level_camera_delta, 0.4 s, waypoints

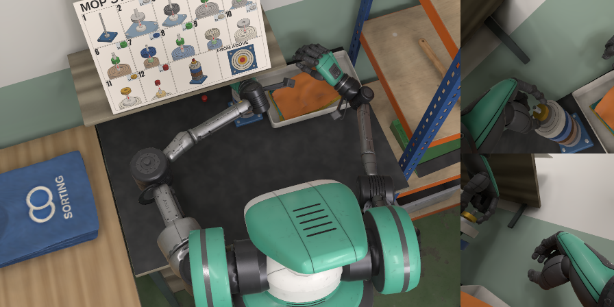R 147 1575 1011, -78 34 53, -24 -94 24, 20, tips 15 29 124, 21 64 125, 4 65 125, -12 64 122, -28 67 109. L -19 1539 910, -7 98 21, 34 22 -91, 8, tips 0 -30 125, 31 -61 125, 7 -44 69, -10 -41 63, -22 -41 56. Base. Camera 1709, -4 91 41, 100 4 0

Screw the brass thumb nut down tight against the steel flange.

R499500500t500500500i500500500m500500500r500500500l500500500 L499501500500500500512t504509500i496491500m500500499r500500500l501500499 B500500500
